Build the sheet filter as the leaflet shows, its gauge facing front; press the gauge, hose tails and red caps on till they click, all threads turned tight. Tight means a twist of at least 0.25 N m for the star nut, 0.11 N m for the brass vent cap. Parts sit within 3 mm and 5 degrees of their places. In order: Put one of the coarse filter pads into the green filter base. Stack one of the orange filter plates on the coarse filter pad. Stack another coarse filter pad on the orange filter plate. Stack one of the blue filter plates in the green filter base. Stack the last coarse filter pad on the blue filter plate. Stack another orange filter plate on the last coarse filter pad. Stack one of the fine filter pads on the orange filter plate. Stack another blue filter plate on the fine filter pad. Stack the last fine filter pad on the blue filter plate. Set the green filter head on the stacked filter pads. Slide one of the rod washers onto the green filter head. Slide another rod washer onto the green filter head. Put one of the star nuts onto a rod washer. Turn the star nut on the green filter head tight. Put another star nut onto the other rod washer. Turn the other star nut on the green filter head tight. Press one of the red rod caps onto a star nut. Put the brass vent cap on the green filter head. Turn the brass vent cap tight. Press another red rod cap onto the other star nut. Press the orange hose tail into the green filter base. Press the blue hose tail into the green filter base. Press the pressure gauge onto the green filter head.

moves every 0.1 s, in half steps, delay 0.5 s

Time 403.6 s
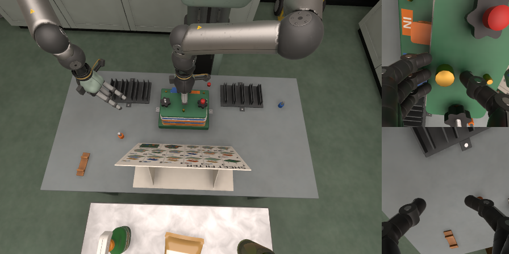C568 R413688358500600500594500466051t500465645i523602629m500533647r477602630e379587416 L497688360499600500516500401037t500528645i523474647m500473647r477474646e561586341

Re500502496 L504500502500392500500e498500500
L502498502500388500500e500504500
L502498504500388500500e498502500
L502498504500390500500e500506500
L502498504498392500500
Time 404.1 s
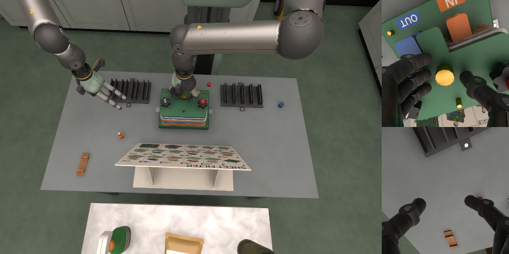C568 R413688358500600500594500466051t500465645i523602629m500533647r477602630e379587416 L497688360499600500593501463037t500528645i523474647m500473647r477474646e561586341

L502500502500416500500
L502500502500460500500
hold
hold
hold
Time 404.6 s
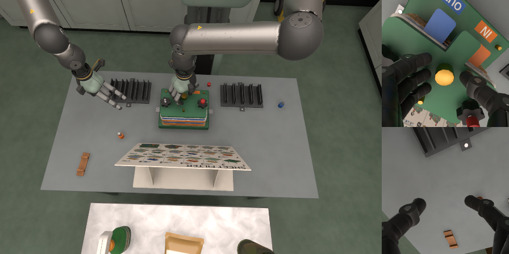C568 R413688358500600500594500466051t500465645i523602629m500533647r477602630e379587416 L497688360499600500579500562037t500528645i523474647m500473647r477474646e561587341

Lt500496500i500504500m500504500r500503500
Lt500492500i500507500m500508500r500507500
Lt500489500i500510500m500511500r500510500
Lt500494500i500505500m500506500r500505500
Lt500494500i500505500m500501500r500505500
Lt500497499i500501500m500503499r500501500
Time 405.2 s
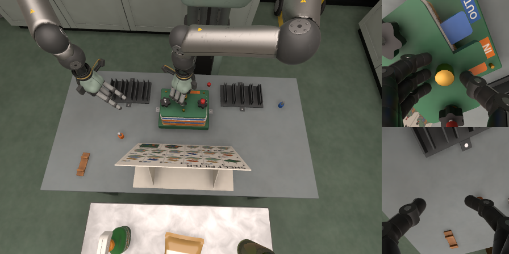C568 R413688358500600500594500466051t500465645i523602629m500533647r477602630e379587416 L497688360499600500558500581037t500528645i523474647m500474647r477474646e562591341

Lt500492497i500503499m500506498r500503499
Lt500488495i500505498m500510497r500504498
L502498502500524500500t500487495r500505498e494490500
Re498498496 L502498500500568500500i500505498m500511496
L500498500500600502500i500503499m500512496
L500498500500608502500r500502500
L500498500500610500500
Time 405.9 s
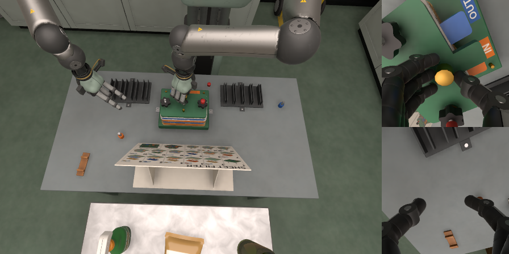C568 R413688358500600500594500466051t500465645i523602629m500533647r477602630e379587416 L497688360499600500559500581022t500519645i523484647m500479647r477483646e562591341

L500498500500612500500e482464507
L500498502500608500500
L500498502500608500500
L500498502500612502500e486462509
L500498502500610502500
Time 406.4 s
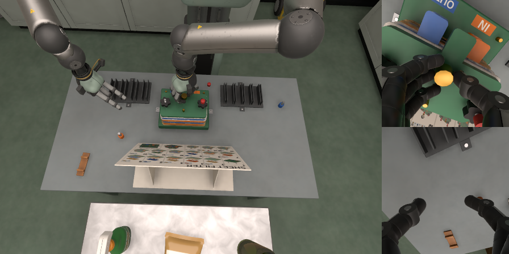C568 R413688358500600500594500466051t500465645i523602629m500533647r477602630e379587416 L497688360499600500595501530020t500518645i523490644m500480647r477488645e561585341

L500496504500608500500
L500498504500608500500
L500498504500612500500e492490504
L500498504500610500500e502504498
L500498504500608500500e494500502
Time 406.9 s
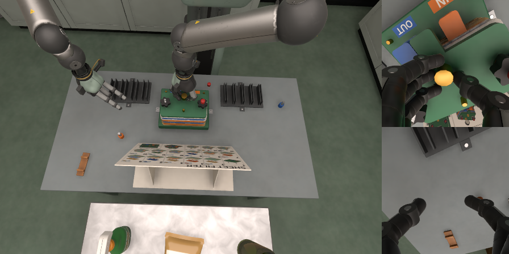C568 R413688358500600500594500466051t500465645i523602629m500533647r477602630e379587416 L497688360499600500573501432020t500518645i523490644m500479647r477489645e557575343

L500498504500608500500e498500500
L502498504500610500500e498502500
L502496504500610500500e498506500
L502498504500610500500
L502498504500610502500e496500502
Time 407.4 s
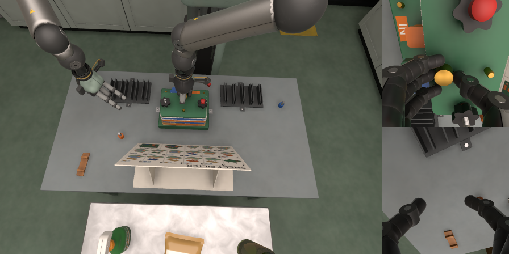C568 R413688358500600500594500466051t500465645i523602629m500533647r477602630e379587416 L496688359499600500478500402020t500518645i523490644m500479647r477489645e554571344

L504496504498610502500e504506498
L504498504500608500500e502506498
L504498504500610500500e502506498
L504498502500610500500e500496500
L504498502500610500500e498500500
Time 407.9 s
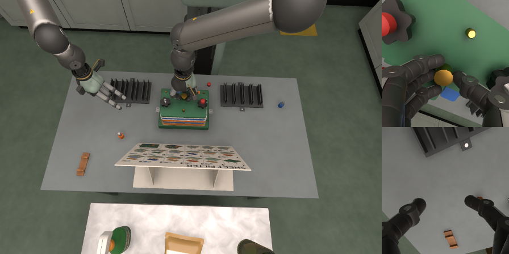C568 R413688358500600500594500466051t500465645i523602629m500533647r477602630e379587416 L496688360499600501405499468021t500517645i523490644m500479647r477489645e553570345

L504496502498610500500e496496502
L502498500500608502500m500514496
L502498500500610502500
L502498500500584500500
L502498500500540500500
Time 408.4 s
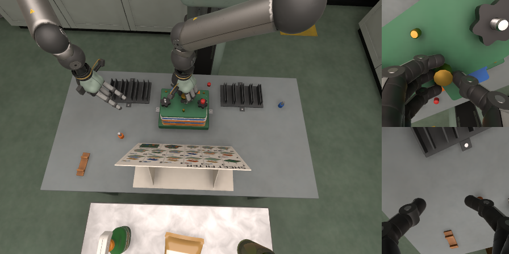C568 R413688358500600500594500466051t500465645i523602629m500533647r477602630e379587416 L496688360499600501425499566021t500517645i523490644m500479647r477489645e554570345

hold
hold
Lt500492497m500510497
Lt500497499m500503499
Lt500501500m500499500
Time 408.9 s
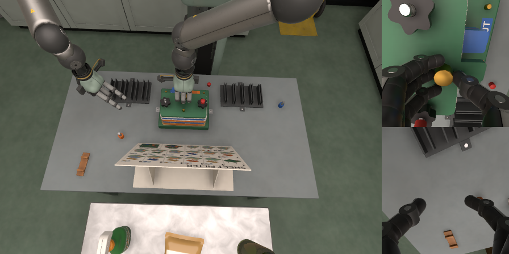C568 R413688358500600500594500466051t500465645i523602629m500533647r477602630e379587416 L496688361499600500511500599020t500517645i523490644m500479647r477489645e551566347

Li500499500r500499500
Li500498500m500499500r500498500
Lt500501500m500499500
L502498502t500502500i500496500m500497500r500496500
Lt500507500i500491501m500494500r500491501
Lt500509499i500488501m500494499r500488501
Lt500507500i500489502m500497500
Lt500503500m500500499r500493501
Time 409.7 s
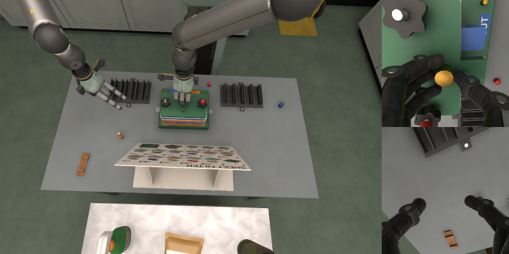C568 R413688358500600500594500466051t500465645i523602629m500533647r477602630e379587416 L496688360499600501516500599024t500520645i523489644m500478648r477489645e551566347

Li500496501
hold
Lm500501500
hold
hold
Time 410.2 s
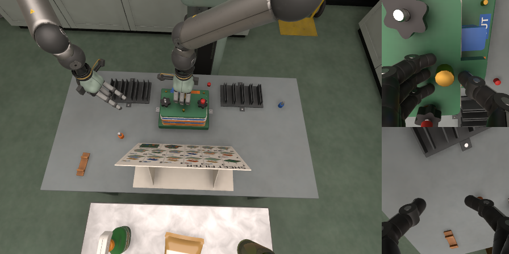C568 R413688358500600500594500466051t500465645i523602629m500533647r477602630e379587416 L496688360499600500515500599037t500527645i523478645m500472647r477478646e551566347

Lt500502501i500495501m500498501r500496501
Lt500514504i500481503m500486503r500481503
Lt500527504i500453500m500469503r500453500
Lt500539501i500441491m500459500r500440491
Lt500536498i500448485m500464497r500446484
Lt500525496r500465482
L504498498498500500500t500515496m500483495r500482488
Li500489491m500490496r500490492
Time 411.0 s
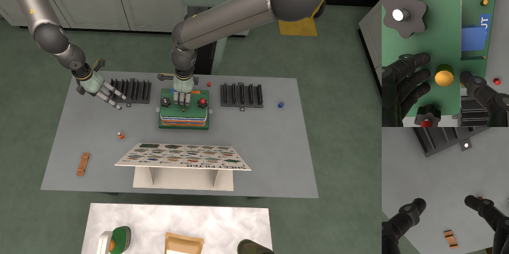C568 R413688358500600500594500466051t500465645i523602629m500533647r477602630e379587416 L496688360499600501515500599042t500530646i523469648m500471648r477470648e551566347

Lm500497498
L502486502t500499499m500504500
L502462502t500494499m500509501
L502448500500494500500t500491500m500511501
L502452500500486500500t500489499m500511500
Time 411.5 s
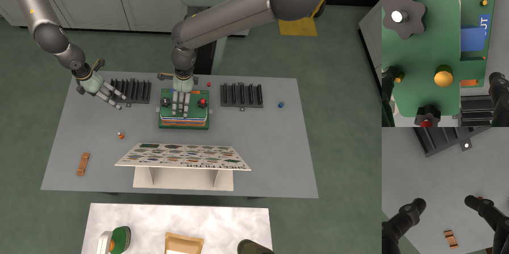C568 R413688358500600500594500466051t500465645i523602629m500533647r477602630e379587416 L496688360499600500516500599126t500571647i523406636m500428647r477402633e551565347

L504468502500478500500t500491500m500511500
L502482502500470500500t500492500m500511500
L502494502500464500500t500494500m500511500
L502498502500462500500t500494500m500511500
L502498502500462500500t500494500m500512500
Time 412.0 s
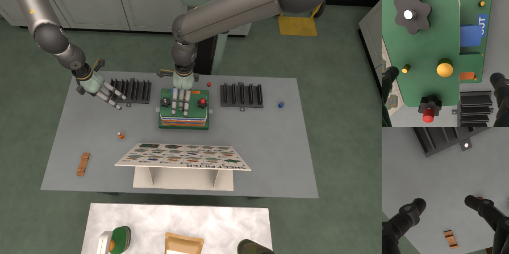C568 R413688358500600500594500466051t500465645i523602629m500533647r477602630e379587416 L496681360499600500514500599119t500569645i523398629m500433647r477399631e553561347

L502498502500462500500t500493499m500512500
L502498502500462500500t500492499m500512500
L502498502500462500500t500491500m500512500
L502498502500462500500t500491500m500512500
L502498502500462500500t500491500m500511500
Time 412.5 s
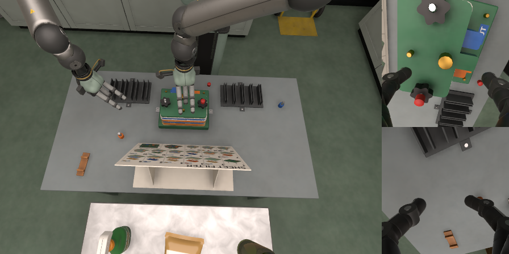C568 R413688358500600500594500466051t500465645i523602629m500533647r477602630e379587416 L496677360499600500485500599091t500558646i523398629m500449647r477399631e556560347

L502498502500462500500t500491500m500505500
L502498502500462500500t500491500m500504500
L502498504500460500500t500490500
L502500504500454500500t500489500m500502500
L502498502500438500500t500499500m500502500
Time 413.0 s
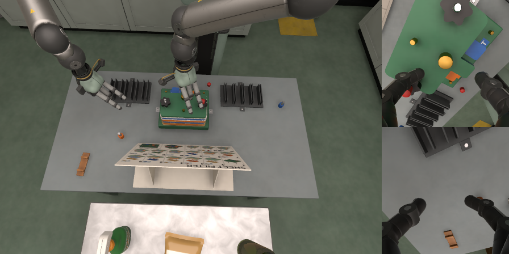C568 R413688358500600500594500466051t500465645i523602629m500533647r477602630e379587416 L496677360499600500451499587064t500548645i523398629m500466647r477399631e557563345

L502498502500418500500t500496499i500501501m500508498r500499499
L502500502498404500500t500498500i500499500m500501500r500498498
L502500502498396500500t500495500m500499500
L502498502500390500500t500495500e506528494
L502498502500392500500t500498500i500501501m500501500r500498498
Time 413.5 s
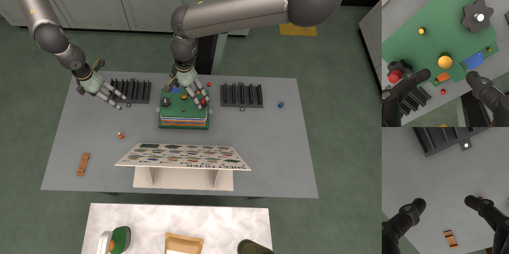C568 R413688358500600500594500466051t500465645i523602629m500533647r477602630e379587416 L496677360499600500421499562044t500535645i523398629m500473647r477399631e559567344

L502500502500392500500t500494499i500503503m500509498r500500499e498502500
L502500502500390500500t500498500i500501500m500499500r500497497
L502498502500390500500e496494502
L502498502500392500500i500499499r500497498e496494502
L502498502500392500500i500496496r500497498e496496502
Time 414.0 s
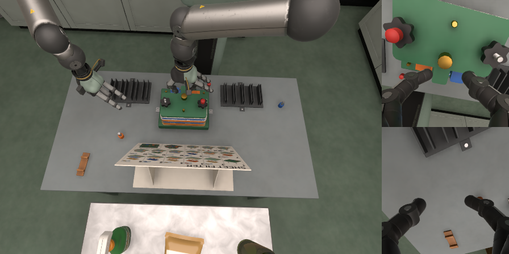C568 R413688358500600500594500466051t500465645i523602629m500533647r477602630e379587416 L496677360499600500403499476038t500531645i523397629m500475646r477400631e561574342

L504500504500392500500i500496496r500497497e498502500
L504500502500390500500
L502502502500394500500i500497498r500498498e498502500
L502504502500404500500i500498498r500497497e494496502
L502504502500418500500i500496497
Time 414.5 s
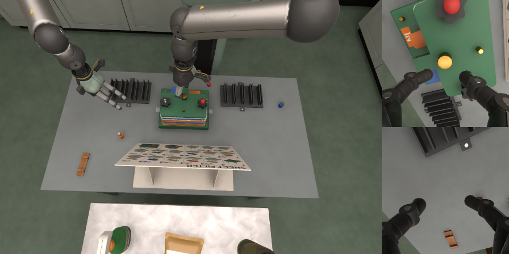C568 R413688358500600500594500466051t500465645i523602629m500533647r477602630e379587416 L496677360499600500471500404035t500528645i523401632m500475646r477400632e561574342

L502506502500434500500i500498498
L502508502500450500500i500499499e496512500
L504514502500462500500e492504502
L502524502500470500500i500498498e494512500
L500534504500482500500
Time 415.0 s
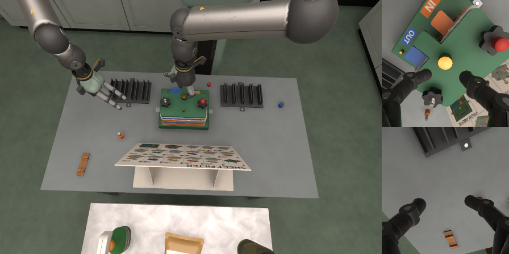C568 R413688358500600500594500466051t500465645i523602629m500533647r477602630e379587416 L496678360499600500564501423036t500528645i523399631m500474646r477400631e561575342

L502540502498492500500
L502534502
hold
L502502504
hold
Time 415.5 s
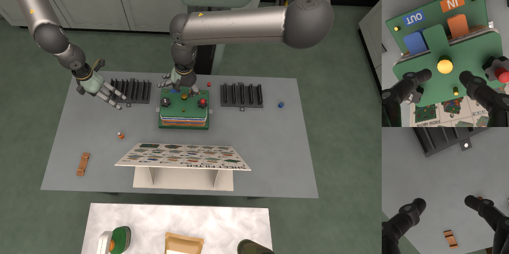C568 R413688358500600500594500466051t500465645i523602629m500533647r477602630e379587416 L496682360499600500592501461036t500528645i523400631m500474646r477400631e561579341

hold
Lt500496500i500498498m500503500r500498498
Lt500493500m500506500
Lt500490500m500510500
Lt500497499i500498498m500505499
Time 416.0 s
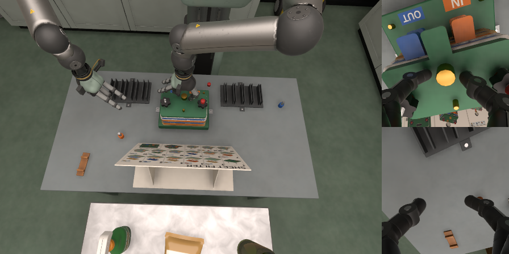C568 R413688358500600500594500466051t500465645i523602629m500533647r477602630e379587416 L496688360499600500593500464036t500528645i523399631m500474646r477400631e559584341

Lt500486495i500500499m500521492r500499499
Lt500475488i500503502m500536480r500502501
Lt500467482i500505504m500545469r500505504
Li500505504m500544470r500505504
L502498502500522500500t500468482i500504503m500544470r500504503
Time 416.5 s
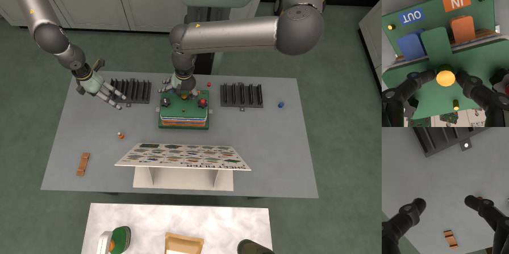C568 R413688358500600500594500466051t500465645i523602629m500533647r477602630e379587416 L496688360499600500593500464023t500522645i523400631m500480647r477401632e560584341

L502496502500562500500t500468483i500503502r500503502
L500496502500588500500e488470504
L500496502500596500500r500502501
L502496504500594500500i500502501r500503502
L502496504500598500500e484468509
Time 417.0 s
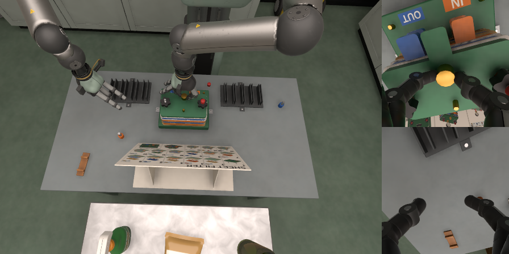C568 R413688358500600500594500466051t500465645i523602629m500533647r477602630e379587416 L496689360499600500592501462018t500519644i523408638m500483645r477408638e560584341

L502496502500596500500i500503502r500504502
L502496504500596500500i500504502r500502501
L502496504500596502500
L502496504500596502500i500502501r500503501e494490504
L502496504500576500500i500503501
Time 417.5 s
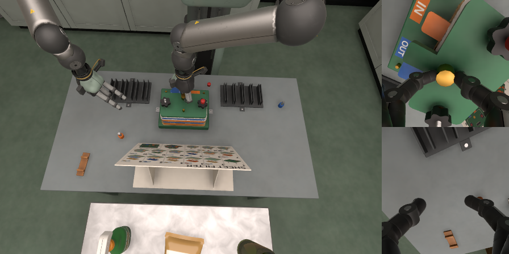C568 R413688358500600500594500466051t500465645i523602629m500533647r477602630e379587416 L496689360499600500535500406018t500519644i523412640m500483645r477412640e557577342

L502496504500536500500
Li500503501r500504502
L504498502i500504502r500505502
hold
Lt500483493i500501501m500526488r500501500
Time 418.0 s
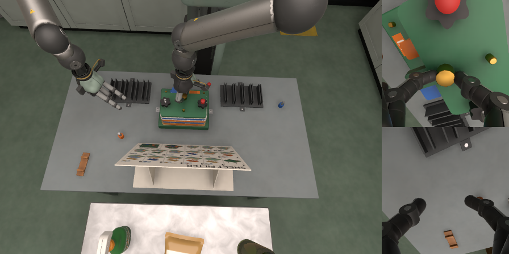C568 R413688358500600500594500466051t500465645i523602629m500533647r477602630e379587416 L496688360499600500449500414018t500519644i523416642m500483645r477416642e554571344

Lt500501500i500498499m500501500r500496499
Lm500499500
hold
Lt500500499
Lm500499500
Lt500504500i500498499m500495500r500499499
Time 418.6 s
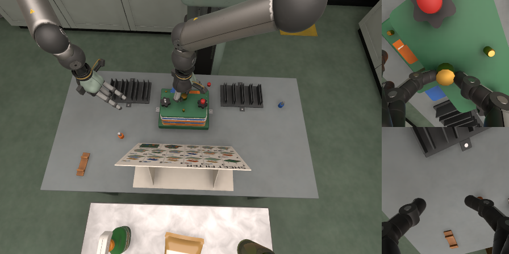C568 R413688358500600500594500466051t500465645i523602629m500533647r477602630e379587416 L496688360499600500441500419020t500520644i523420645m500482646r477421644e554570344

Lt500506500i500489493m500493500r500492495
L502498502t500508501i500486492r500486491
Lt500501501i500481487m500501501r500481486
Lt500494501m500506501
Lt500489501m500510501r500492493
Lt500497500m500505499
Lt500485495i500501501m500523491r500503503
Lt500474487i500504504m500539477r500506505
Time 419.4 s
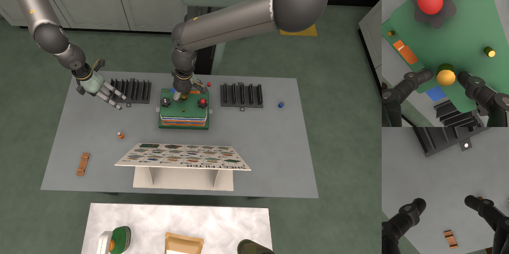C568 R413688358500600500594500466051t500465645i523602629m500533647r477602630e379587416 L496688360499600500441500419033t500526644i523411639m500475646r477411640e554570345

L502498502500504500500t500467481i500508506m500546468
L502498502500526500500i500508506r500506505e502508498
L502498502498550500500t500467482i500506505m500545469r500506505e506512496
L502496502498560502500i500507504m500546468r500507505
L504498502500558500500i500507504m500547467
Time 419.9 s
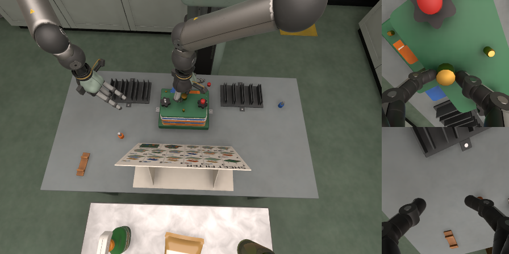C568 R413688358500600500594500466051t500465645i523602629m500533647r477602630e379587416 L496688360499600500441500419022t500521645i523398630m500482646r477398630e554570345

L506498498500538500500i500506504
Li500507504m500546468r500505503
L508498494498502500500t500469483i500507504m500545468r500506503
Lt500470484i500505503m500545469
Lt500477489i500502501m500536480r500502501
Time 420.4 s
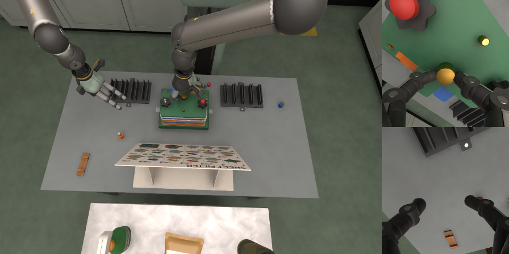C568 R413688358500600500594500466051t500465645i523602629m500533647r477602630e379587416 L496688361498600500420499441018t500519644i523408637m500483646r477407637e554571344

Lt500492497i500498499m500514495r500498499
Lt500501500i500497498m500500501r500496498
Lm500500499
L506500494m500500499
Lt500500499m500500499
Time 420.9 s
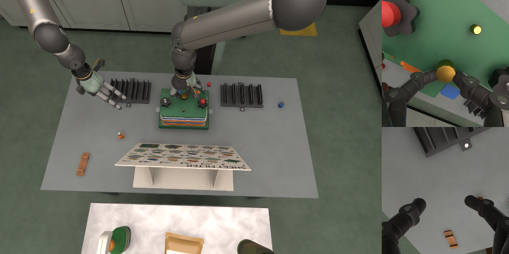C568 R413688358500600500594500466051t500465645i523602629m500533647r477602630e379587416 L496688361498600501411499455016t500518643i523418644m500484646r477416642e554570345

Lt500502499m500499499
Lt500505500i500494497m500495500r500495497
Lt500507501i500489493m500494500r500490493
Li500487491r500489492
L502498502500492500500t500503501i500490493r500491493
L502498502500456500500i500492493r500493494
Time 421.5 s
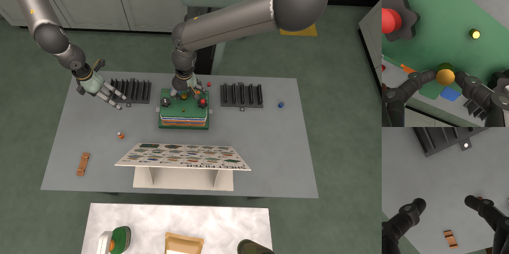C568 R413688358500600500594500466051t500465645i523602629m500533647r477602630e379587416 L496688360499600500411499455023t500521644i523415642m500480646r477413641e554570345

L502498502500418500500
L504500502500400500500i500497497r500497497
L504500502500404500500e508528494
L502498502500440500500i500496496
hold
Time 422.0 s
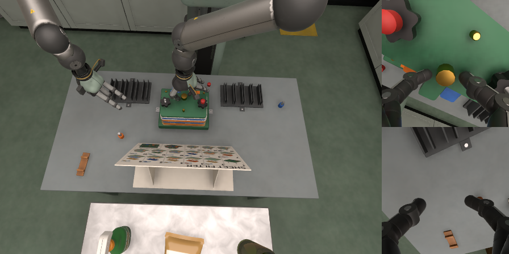C568 R413688358500600500594500466051t500465645i523602629m500533647r477602630e379587416 L496688360499600500412499453035t500527645i523403634m500475646r477402633e554570345

Li500496496
Li500496496
Lt500499500m500501500
Lt500495500m500504500
Lt500492500m500508500
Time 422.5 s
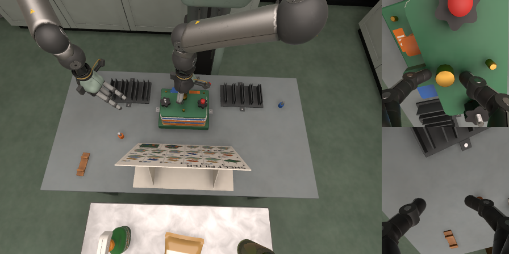C568 R413688358500600500594500466051t500465645i523602629m500533647r477602630e379587416 L497688360499600500468500405035t500528645i523401632m500474646r477398629e557576342

Lt500490500m500510500
Lt500492498i500497497m500512497r500502502
Lt500499500i500495496m500502500r500499500
Lt500486494i500497498m500522490r500503503
Lt500473487i500501500m500539477r500506505
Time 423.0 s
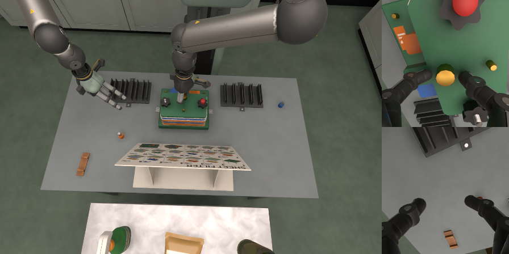C568 R413688358500600500594500466051t500465645i523602629m500533647r477602630e379587416 L496688360499600500469500405032t500526645i523402633m500476646r477398629e557577342

Lt500465480i500505504m500548466
Li500506505m500546467r500506505
L502498504500502500500i500506505m500547467r500506505
L502498504500518500500i500507505r500507505
L502498504500536500500r500507505
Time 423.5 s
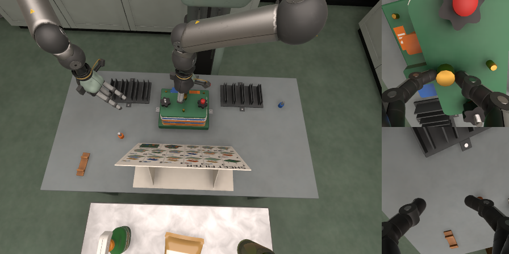C568 R413688358500600500594500466051t500465645i523602629m500533647r477602630e379587416 L496688360499600500469500405020t500520644i523400632m500482646r477399630e557577342

L502498504498542500500
L502498504498540500500i500503502r500505503
L500498504500526502500i500504502r500503502
hold
Lr500502501
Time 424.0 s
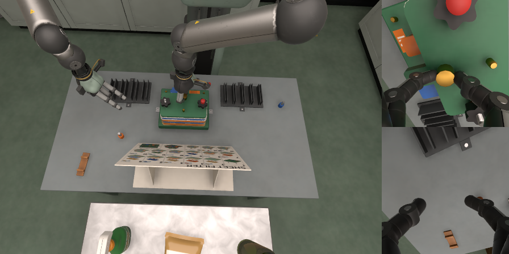C568 R413688358500600500594500466051t500465645i523602629m500533647r477602630e379587416 L496688360499600500460500408018t500519644i523409639m500483645r477409638e557576343

L498498506500502500500i500503502r500501500
Li500504502
Lr500502501
Lt500474487i500501500m500538478
Lt500491497i500498499m500515495r500501501
